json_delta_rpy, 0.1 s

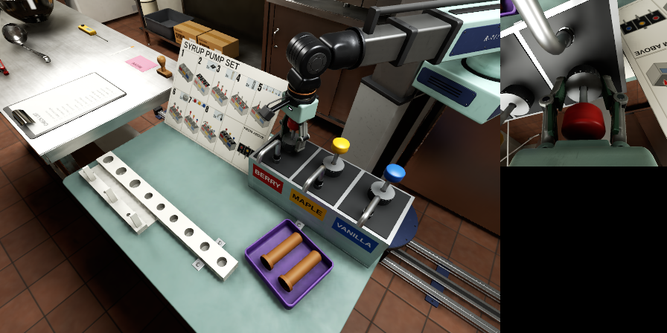R -68 -620 157, 0 0 -100, -100 -6 0, 51. Base. Camera 323 -987 634, -57 35 -75, 50 86 2

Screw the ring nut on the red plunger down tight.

{"arm": {"position": {"x": 0.0, "y": 0.0, "z": -0.5}, "rotation": {"roll": 0.0, "pitch": 0.0, "yaw": 6.5}, "grip": 0.64}}
